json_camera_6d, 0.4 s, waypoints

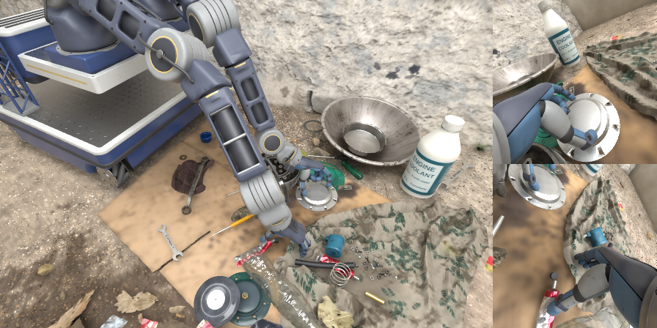R 92 199 708, -23 69 69, 97 21 11, 81, tips 12 -11 103, 18 89 104, 3 90 105, -10 90 102. L 209 74 831, 24 91 33, -94 31 -17, 45, tips 13 0 101, 13 -78 102, 6 -37 62, -9 -33 55. Camera 657, -2 -74 -68
{"right": {"position": [0.092, 0.199, 0.708], "rotation": [0.066, -0.695, 0.716, 0.972, 0.208, 0.112], "gripper": 0.081, "thumb": [0.012, -0.011, 0.103], "index": [0.018, 0.089, 0.104], "middle": [0.003, 0.090, 0.105], "ring": [-0.010, 0.090, 0.102]}, "left": {"position": [0.209, 0.074, 0.831], "rotation": [0.258, 0.270, -0.928, -0.935, 0.311, -0.169], "gripper": 0.045, "thumb": [0.013, 0.000, 0.101], "index": [0.013, -0.078, 0.102], "middle": [0.006, -0.037, 0.062], "ring": [-0.009, -0.033, 0.055]}}

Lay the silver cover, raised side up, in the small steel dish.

{"right": {"position": [0.092, 0.200, 0.709], "rotation": [0.067, -0.695, 0.716, 0.971, 0.210, 0.113], "gripper": 0.081, "thumb": [0.013, -0.011, 0.103], "index": [0.018, 0.089, 0.104], "middle": [0.003, 0.090, 0.105], "ring": [-0.010, 0.089, 0.101]}, "left": {"position": [0.210, 0.080, 0.838], "rotation": [0.257, 0.271, -0.928, -0.936, 0.309, -0.169], "gripper": 0.045, "thumb": [0.013, 0.000, 0.101], "index": [0.013, -0.078, 0.102], "middle": [0.006, -0.037, 0.062], "ring": [-0.009, -0.033, 0.055]}}
